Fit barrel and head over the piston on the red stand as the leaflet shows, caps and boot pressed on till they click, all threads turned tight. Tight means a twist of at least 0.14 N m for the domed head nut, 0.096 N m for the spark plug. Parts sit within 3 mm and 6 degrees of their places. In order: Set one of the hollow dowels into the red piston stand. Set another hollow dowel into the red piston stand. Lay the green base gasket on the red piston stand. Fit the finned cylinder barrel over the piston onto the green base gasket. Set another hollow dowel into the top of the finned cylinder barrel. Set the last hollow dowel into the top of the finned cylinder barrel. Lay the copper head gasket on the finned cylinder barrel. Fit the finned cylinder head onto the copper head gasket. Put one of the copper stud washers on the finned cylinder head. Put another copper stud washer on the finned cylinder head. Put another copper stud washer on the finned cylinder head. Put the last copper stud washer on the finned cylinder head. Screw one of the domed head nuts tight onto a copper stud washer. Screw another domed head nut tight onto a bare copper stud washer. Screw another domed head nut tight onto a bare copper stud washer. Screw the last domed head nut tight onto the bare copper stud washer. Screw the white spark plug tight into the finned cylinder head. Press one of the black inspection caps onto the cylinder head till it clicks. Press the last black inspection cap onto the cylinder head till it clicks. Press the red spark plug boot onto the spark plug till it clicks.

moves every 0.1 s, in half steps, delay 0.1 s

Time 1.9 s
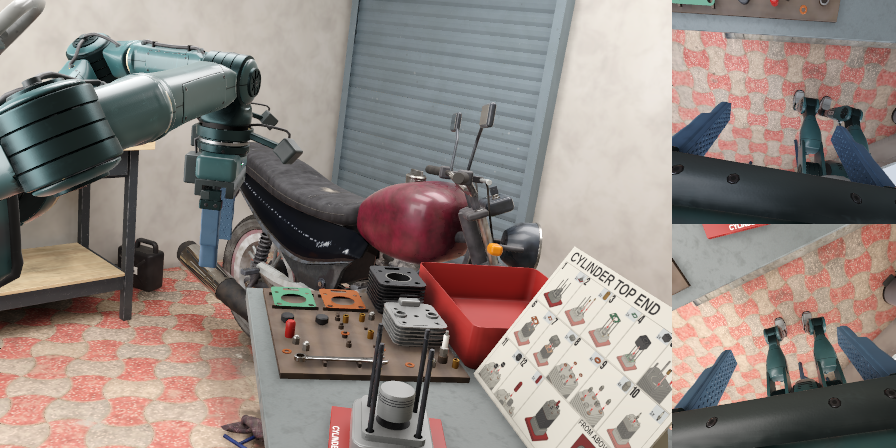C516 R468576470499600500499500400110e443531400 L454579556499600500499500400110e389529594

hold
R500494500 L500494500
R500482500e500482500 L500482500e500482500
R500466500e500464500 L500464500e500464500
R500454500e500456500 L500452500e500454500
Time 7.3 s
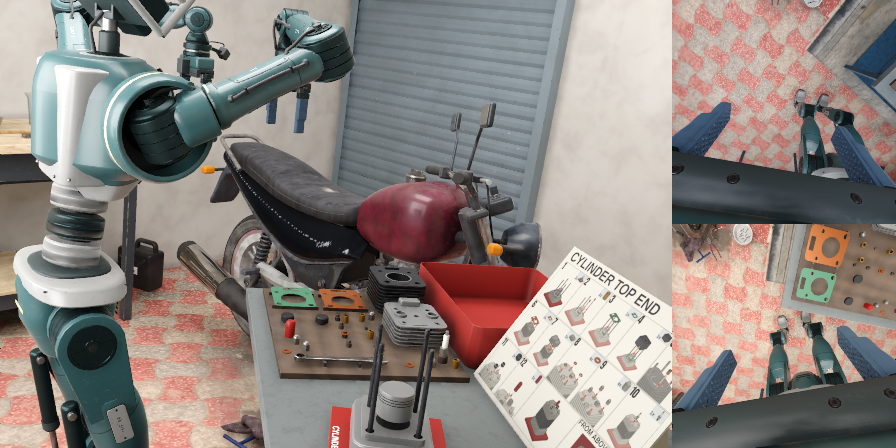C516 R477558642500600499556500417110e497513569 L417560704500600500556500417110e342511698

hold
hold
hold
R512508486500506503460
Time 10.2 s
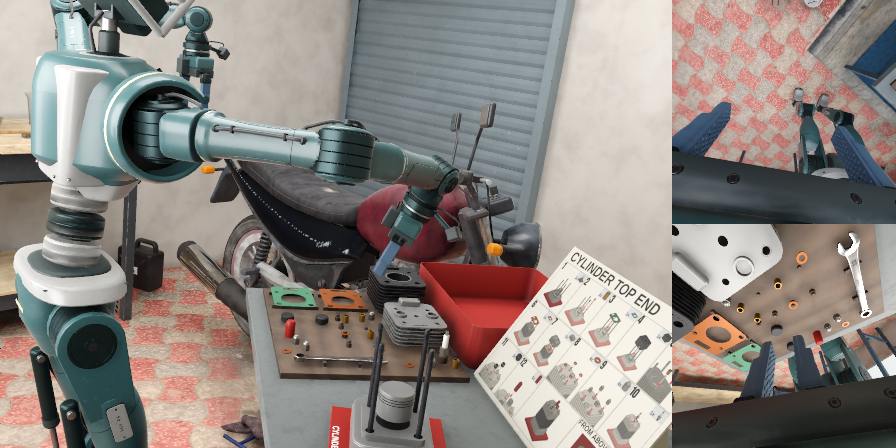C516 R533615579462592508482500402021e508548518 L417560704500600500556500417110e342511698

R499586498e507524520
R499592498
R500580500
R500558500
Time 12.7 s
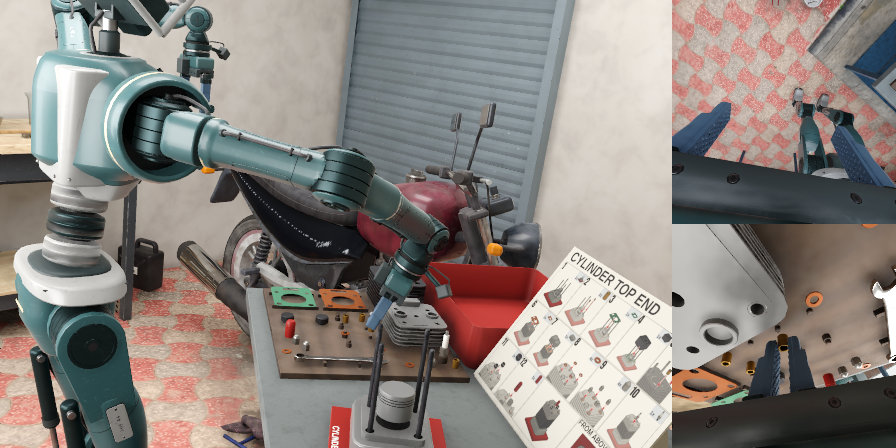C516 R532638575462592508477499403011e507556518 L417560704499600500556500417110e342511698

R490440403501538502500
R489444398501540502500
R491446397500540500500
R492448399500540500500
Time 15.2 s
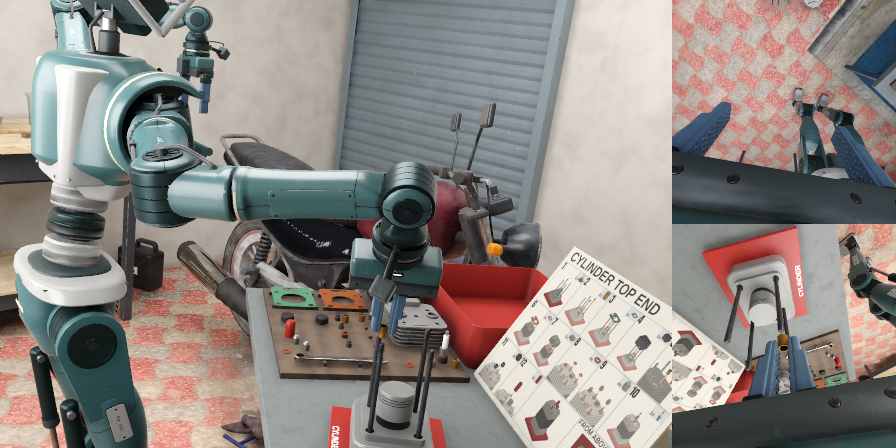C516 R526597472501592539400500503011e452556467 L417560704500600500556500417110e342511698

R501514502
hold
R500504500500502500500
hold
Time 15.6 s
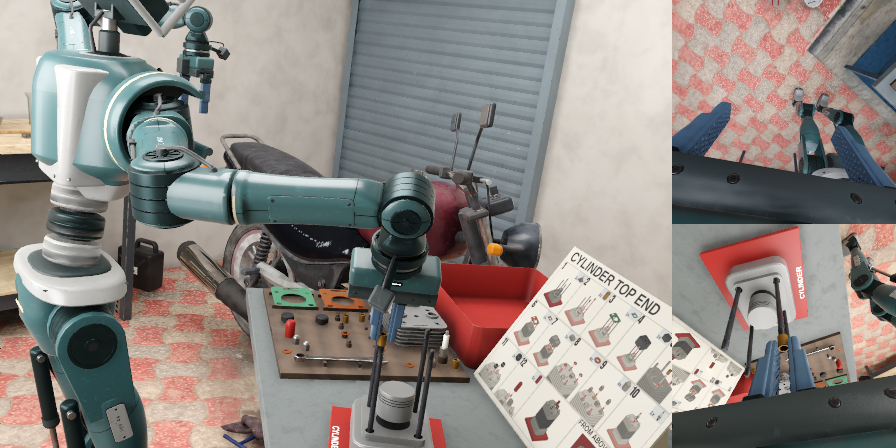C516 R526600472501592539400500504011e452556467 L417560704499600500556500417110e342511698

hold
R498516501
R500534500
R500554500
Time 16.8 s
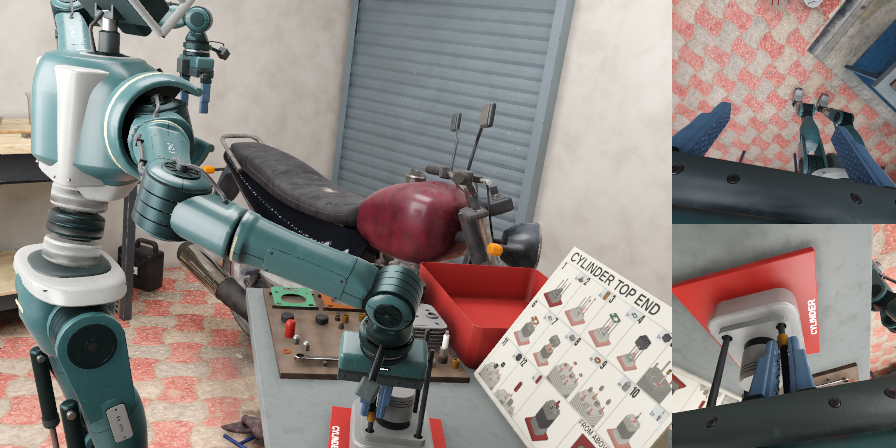C516 R526630472502592539400500504011e454560468 L417560704500600500556500417110e342511698

hold
hold
hold
R500502500504500499500
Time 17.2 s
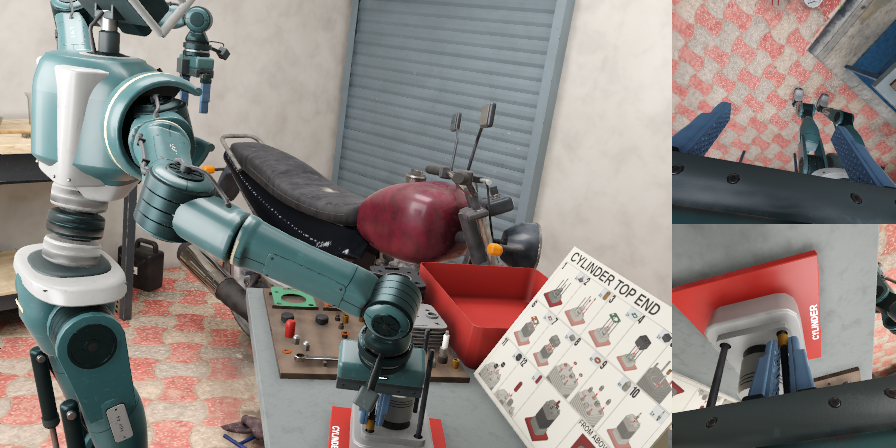C516 R526631472502592539400500504011e455560468 L417560704500600500556500417110e342511698

R500504500507500500500
R500506500
hold
R500504500496500501500
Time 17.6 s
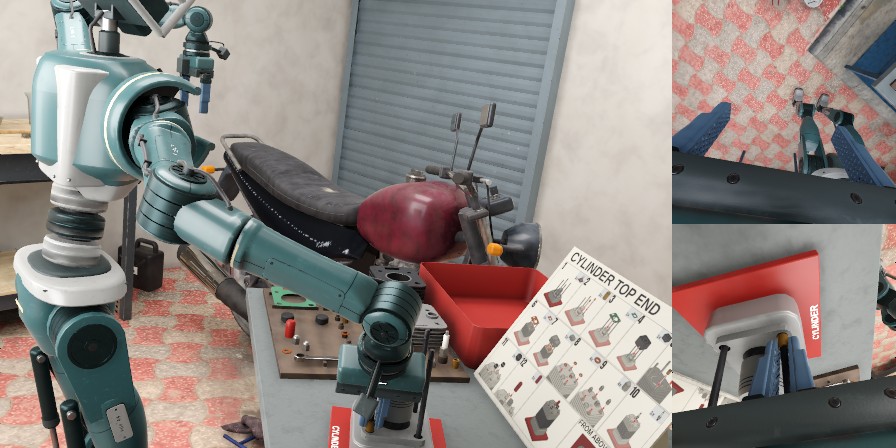C516 R526632472502591541400500504011e455561468 L417560704499600500556500417110e342511698

R500502500490500500500
R500504500
R499506498500500500500
R500506500
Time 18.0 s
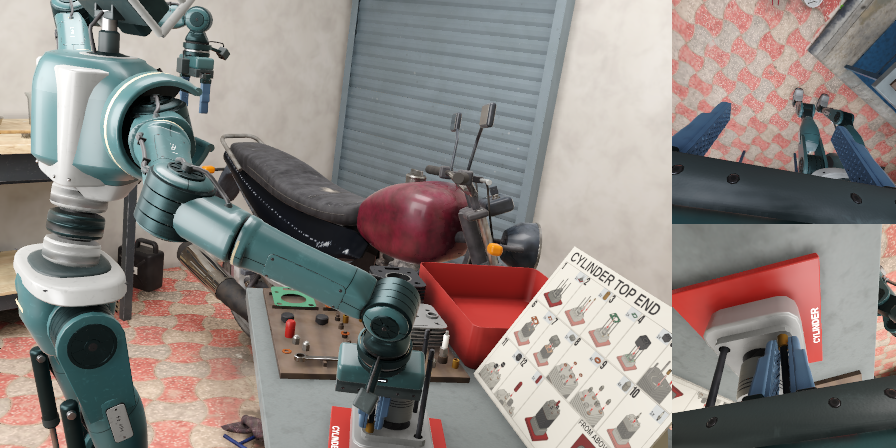C516 R526633472502593538400500504011e455560468 L417560704499600500556500417110e342511698

R500506500503500500500
hold
hold
hold
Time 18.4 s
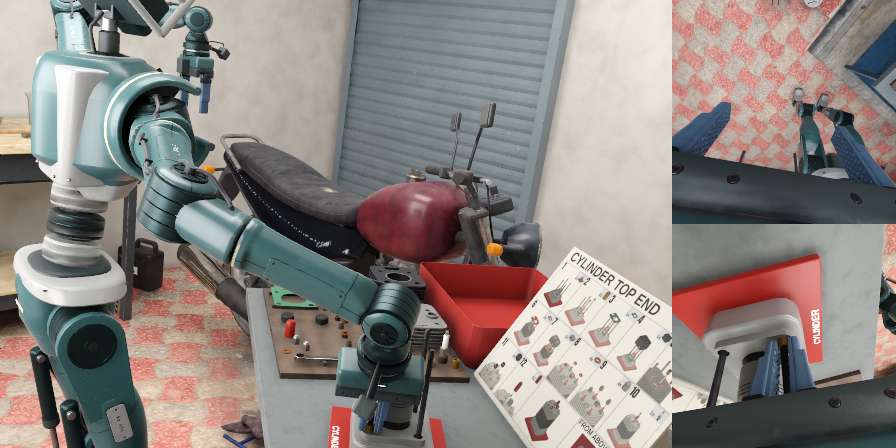C516 R526634472502592539400500504011e455560468 L417560704500600500556500417110e342511698

R500500500500500500510
R500500500500500500506
hold
hold
R500488500
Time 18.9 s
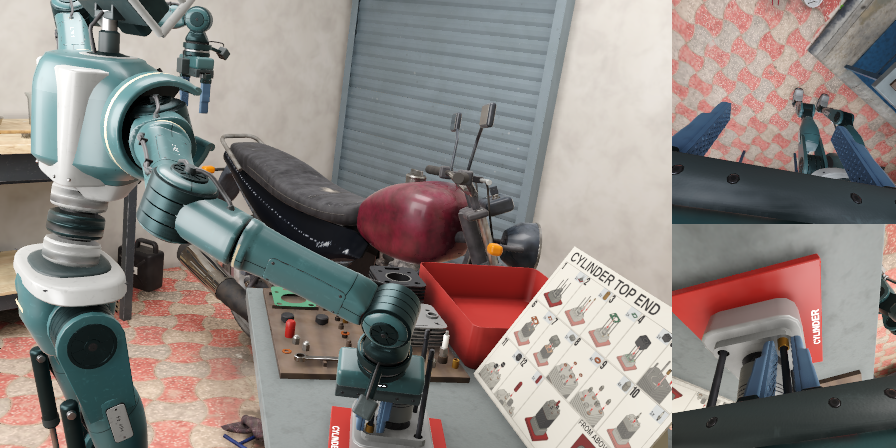C516 R526634472502592539400500504017e455560468 L417560704500600500556500417110e342511698

R500468500
R497440500e484496495
R500408500e481492494
R501388502e486486495
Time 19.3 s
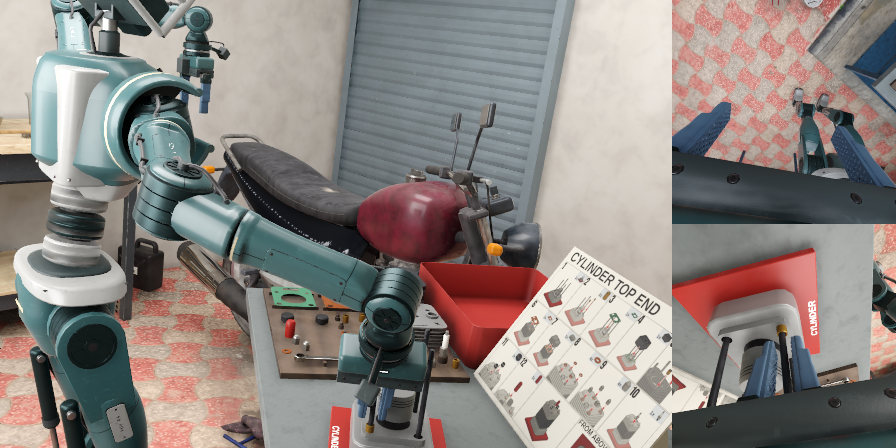C516 R526626472502592539400500504017e453560468 L417560704499600500556500417110e342511698

R500380503e495484496
R499398528500492500500
R497430570500480500500
R496462602501470502500
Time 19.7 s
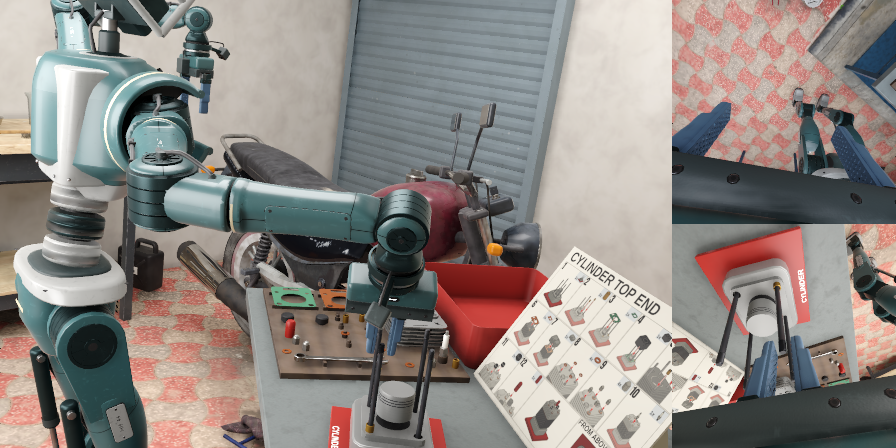C516 R526601476501592539400501500017e451556467 L417560704499600500556500417110e342511698

R496492615501468502500e521498505
R496512620500466500500e525502507
R495526618500466500500e532500509
R494534616500466500500
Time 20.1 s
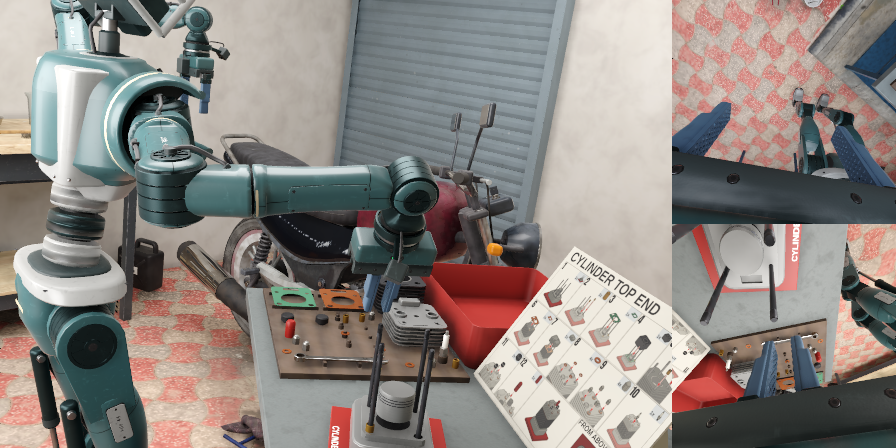C516 R525600501491592537403500475017e457556468 L417560704499600500556500417110e342511698

R495540614501466502500
R496544612503466500500
R497544610502468499500
R497544610500470500500
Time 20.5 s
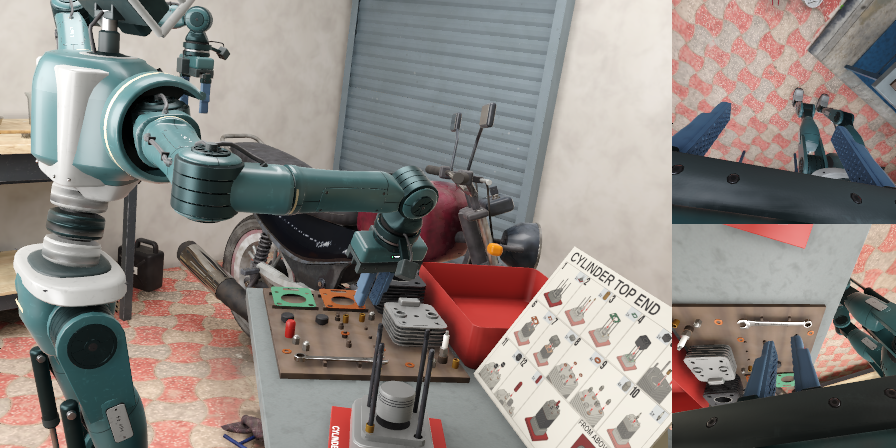C516 R523609526481592534413500451017e469552473 L417560704499600500556500417110e342511698

R497544610500468500500
R498544608502468499500
R497544610502468499500
R497542610500468500500
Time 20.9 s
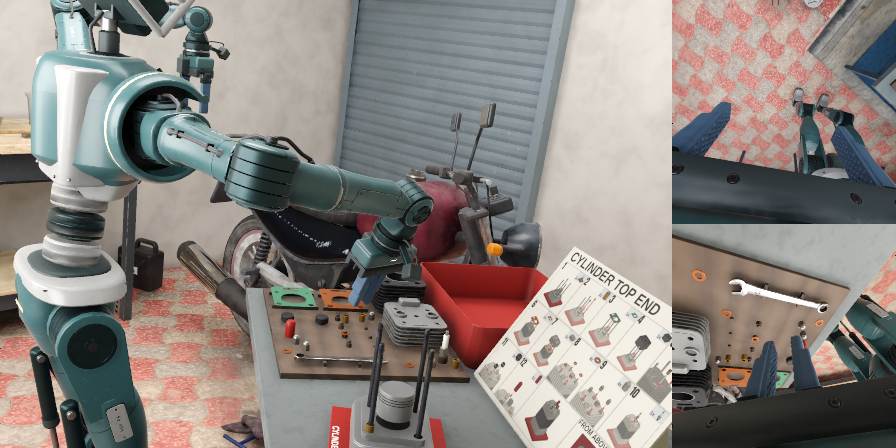C516 R522619551473592528427500432017e487551485 L417560704499600500556500417110e342511698

R498542608500468500500e580496588
R498542608500470500500e573496595
R499542610502468499500
R499542606502468499500
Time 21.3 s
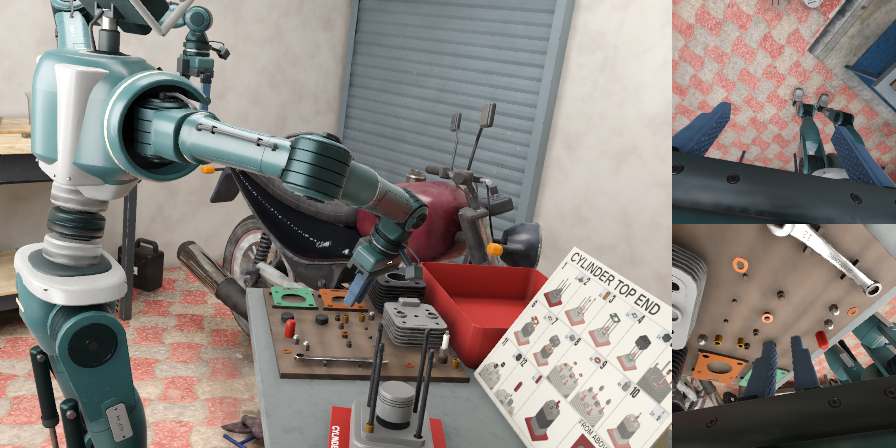C516 R521629575467592521446499416017e503551507 L417560704499600500556500417110e342511698

R498540598502468499500
R497536577499476498500
R497528550499488498500
R499518526502496499500
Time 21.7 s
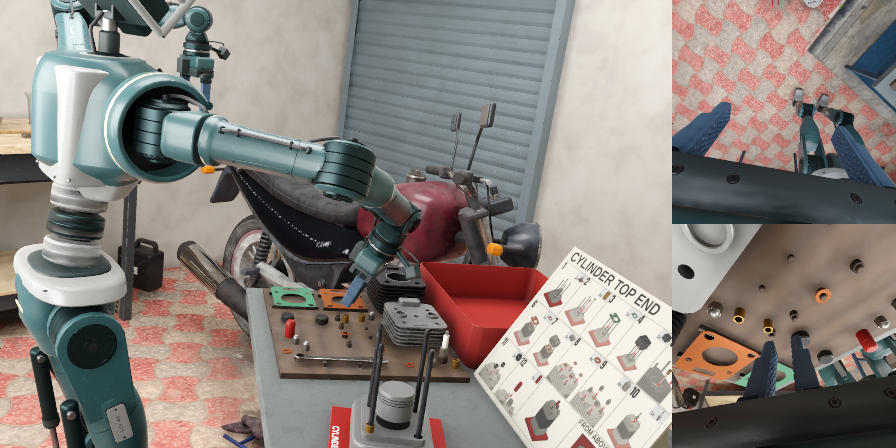C516 R520637594463592513464499407017e510556526 L417560704499600500556500417110e342511698

hold
R501500502
hold
hold
R500514500500500500504
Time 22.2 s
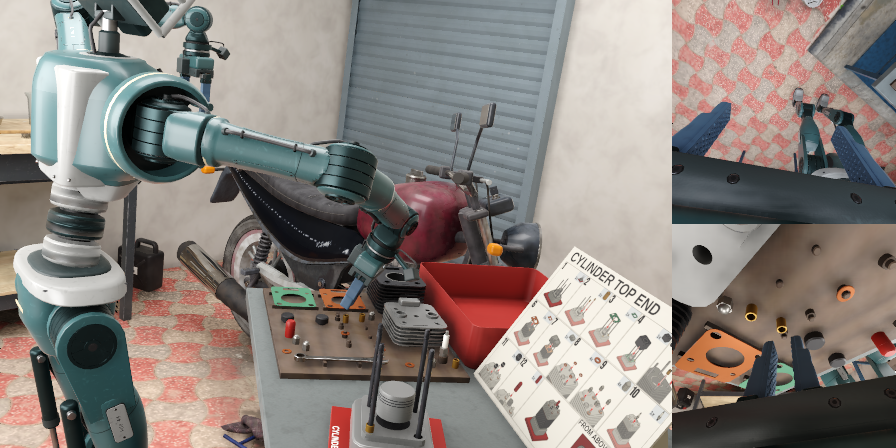C516 R520638596464592514465500406017e510556527 L417560704500600500556500417110e342511698

R502530499
R502534499
R502526499
R499514498
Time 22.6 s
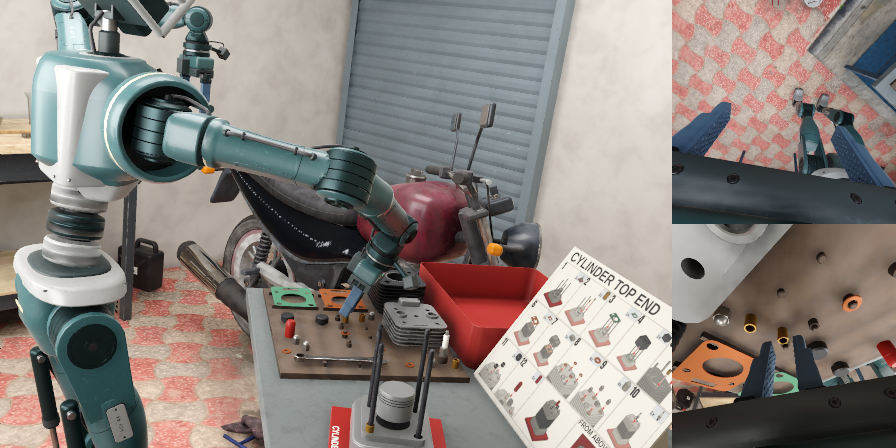C516 R521644596463592514465500406021e510559529 L417560704499600500556500417110e342511698

R500504500
hold
hold
R500500500500500500479
hold
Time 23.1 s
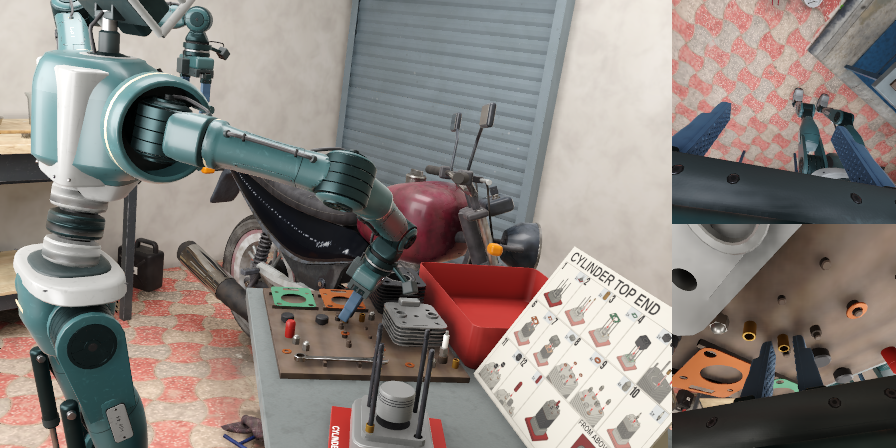C516 R520645596463592514465500406021e510560529 L417560704500600500556500417110e342511698

hold
hold
R500498500
R500482497
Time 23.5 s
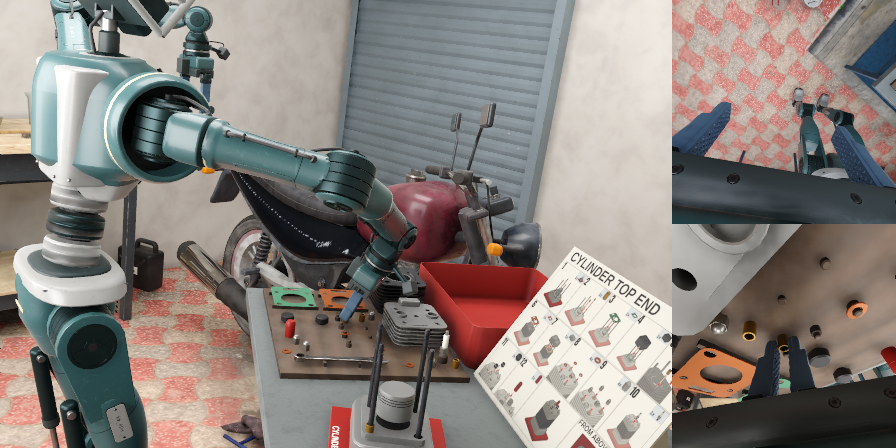C516 R520645596463592514465500406011e510560529 L417560704500600500556500417110e342511698

R501464492500502500500
R506450461500512500500
R511444427500522500500
R515446409500526500500e469464404
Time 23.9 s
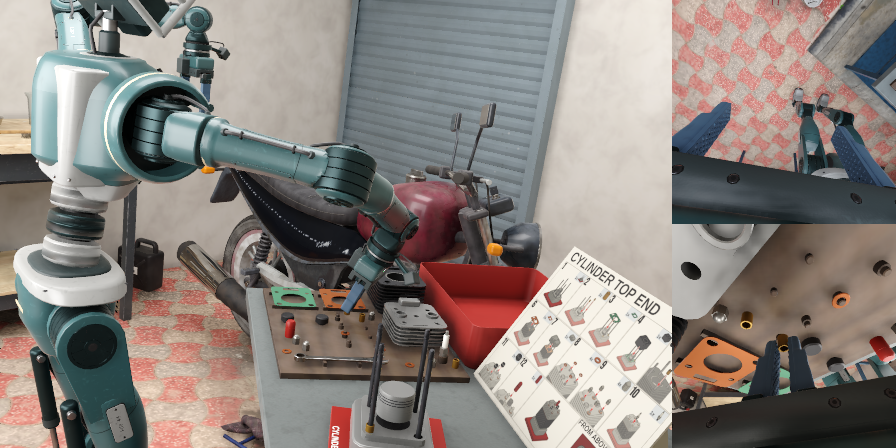C516 R522637590465592516459500409011e507555517 L417560704499600500556500417110e342511698

R515450402500528503500
R515456402500528503500
R516456401500528500500
R517458398500528500500
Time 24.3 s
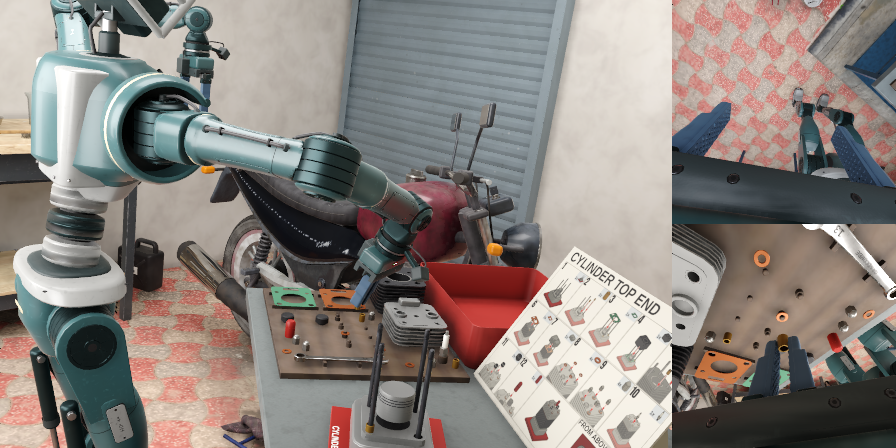C516 R525626569469592523441500419011e497550497 L417560704500600500556500417110e342511698

R517458398498530501500
R518458400498530501500
R518458400500528500500
R518460397500528500500
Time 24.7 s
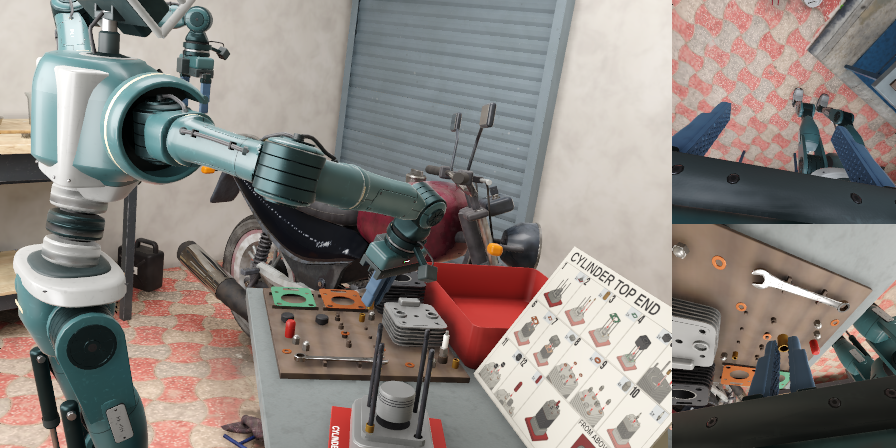C516 R529616546475592530424500435011e484551482 L417560704500600500556500417110e342511698

R518460397498530501500
R517460398498530501500
R518460400500530500500
R518460397500530500500
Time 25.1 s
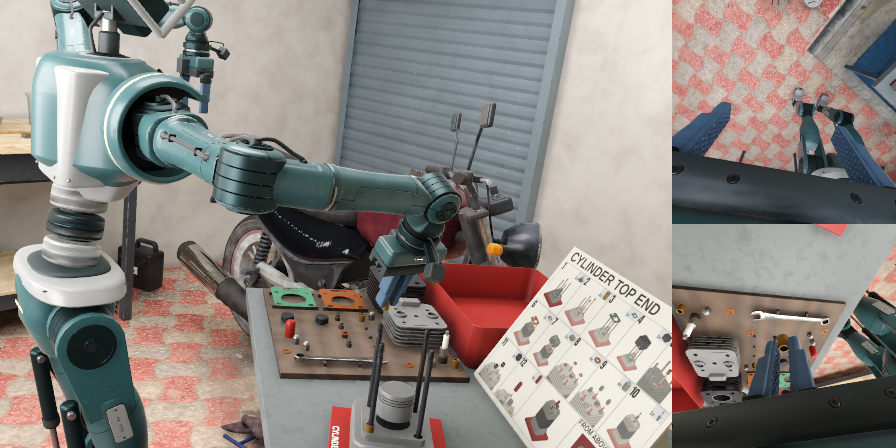C516 R533607524482592534411500454011e473552475 L417560704500600500556500417110e342511698

R518460397500528500500e470510487
R520462396500530500500e480510490
R520466396498532501500e486508495
R517472393498532501500
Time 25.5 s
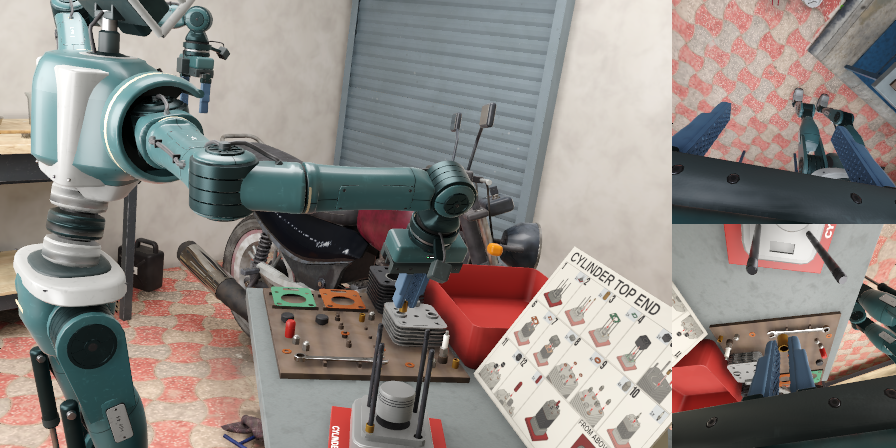C516 R538598501490592538403500475011e468554472 L417560704500600500556500417110e342511698

R519480391500530500500
R519494399499528498500
R519504411497528500500
R512510439497518500500
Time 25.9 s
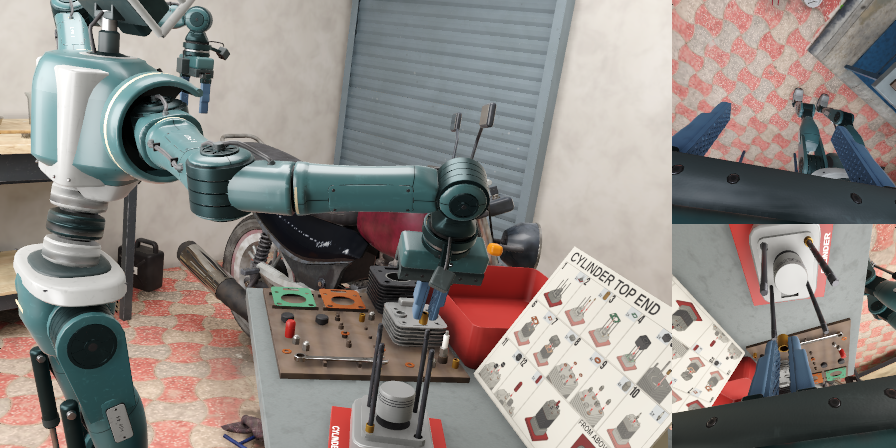C516 R542595478499592540400500498011e469553473 L417560704500600500556500417110e342511698

R508514467
R505510486
R503504498500502500500
hold
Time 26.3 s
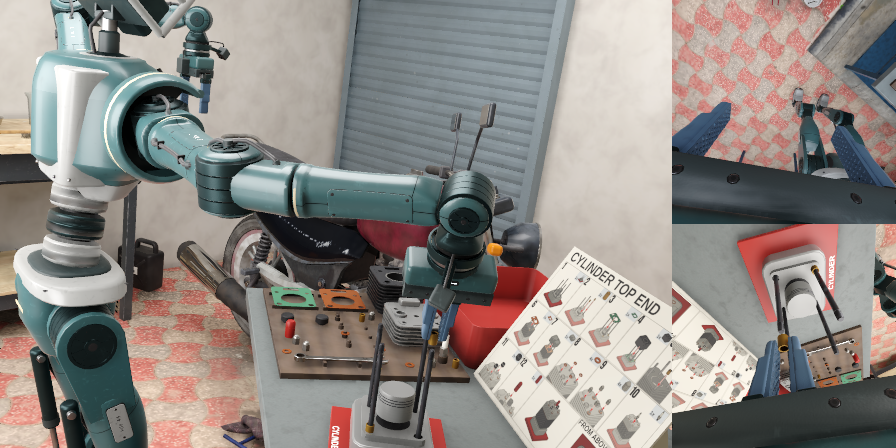C516 R543597471502592539400500504011e471552474 L417560704500600500556500417110e342511698

R500500500500500500500
R500502500
R501506502
R501510504
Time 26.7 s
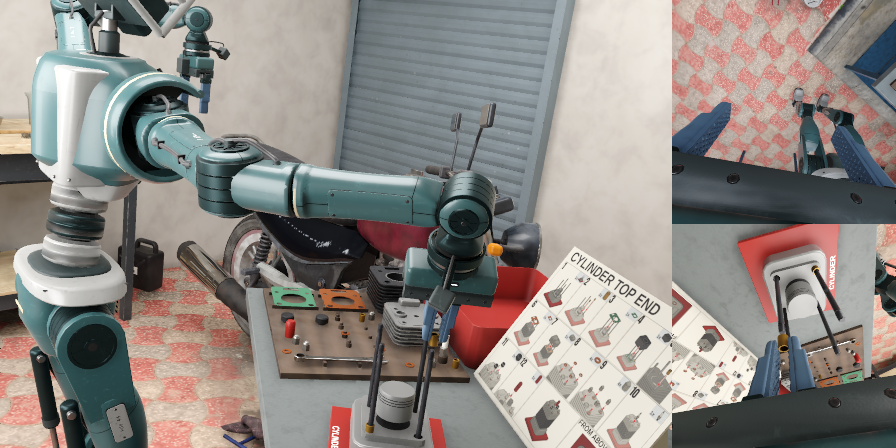C516 R543598471502592539400500504011e471552474 L417560704500600500556500417110e342511698

R501510504
R500510500
hold
R500506497
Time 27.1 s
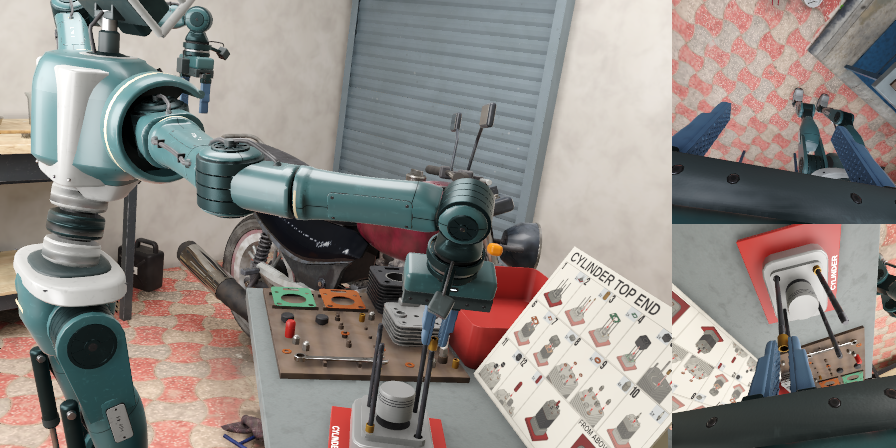C516 R543599472502592539400500504011e471552474 L416560704500600500556500417110e342511698

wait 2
R500500497
R500494497
hold
R500498500
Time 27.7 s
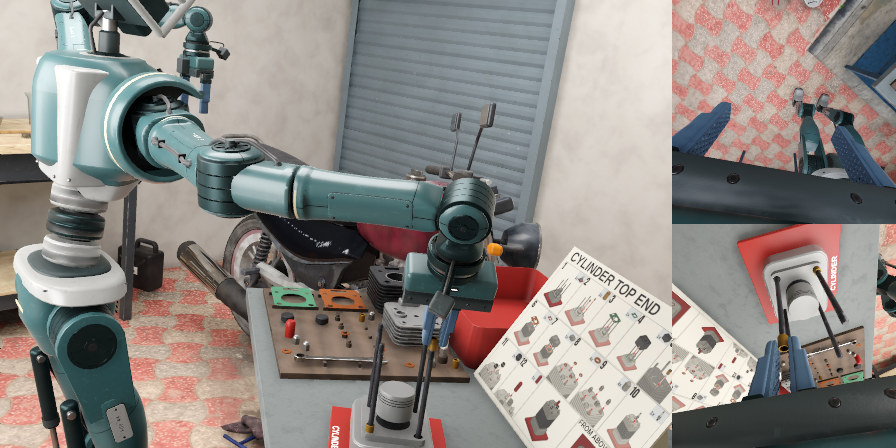C516 R543599471502592539400500504011e471552474 L417560704499600500556500417110e342511698

R501504502
R500510500
hold
hold
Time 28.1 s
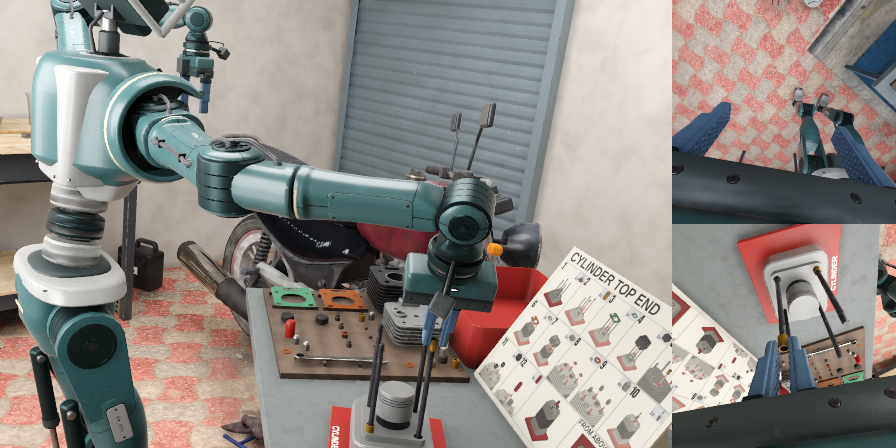C516 R543599472502592539400500504011e471552474 L417560704500600500556500417110e342511698

hold
hold
R500516500
R500536500
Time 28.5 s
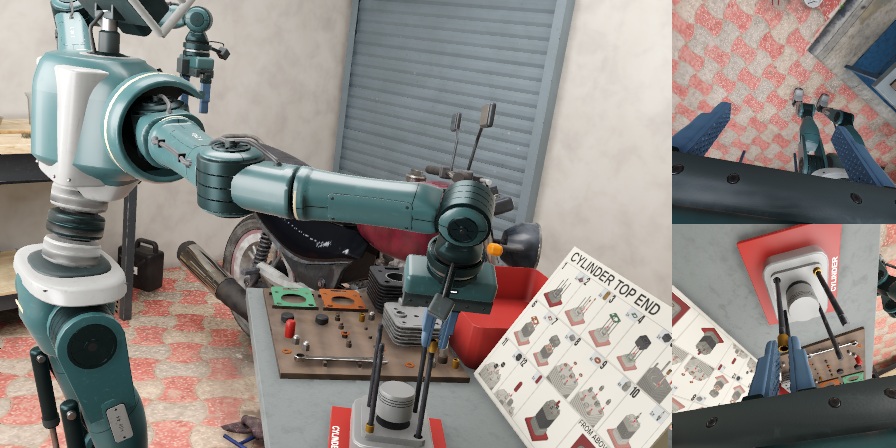C516 R543601471502592539400500504011e471552474 L417560704500600500556500417110e342511698

R502554499
R503566500
R501572502
R501572502
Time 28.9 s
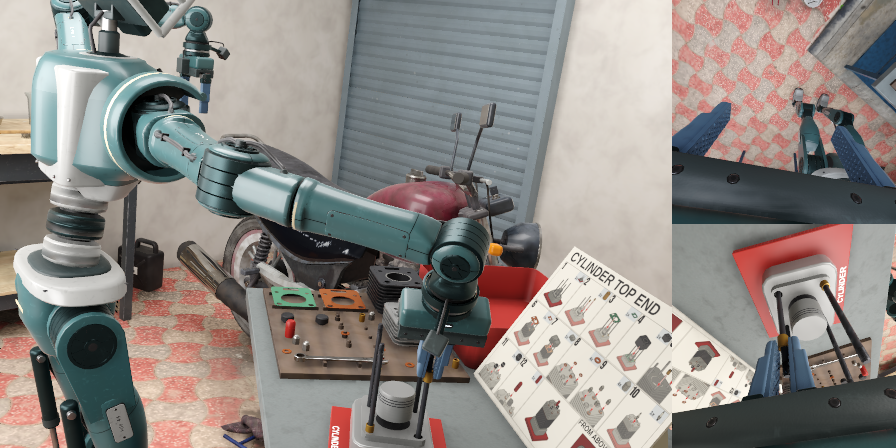C516 R543615472502592539400500504011e472552475 L417560704500600500556500417110e342511698

R501572502
R502566499
R502550499
R502532499
